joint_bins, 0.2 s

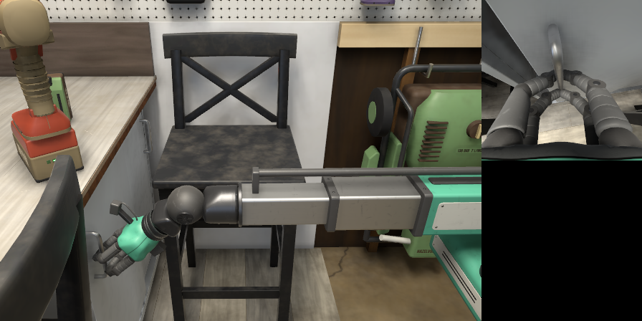R joints -91 142 142 -10 -41 104, 64 949 548, 10 75 -65, 99 -14 0, 0, tips 19 -7 146, 18 2 145, -18 3 145, -18 -8 146. Torso joints 377. Camera -574 664 1137, 88 0 -48, 0 -100 0

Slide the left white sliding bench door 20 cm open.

134 129 129 120 126 138 0 128 129 127 128 127 127 128 127 127 128 129 126 129
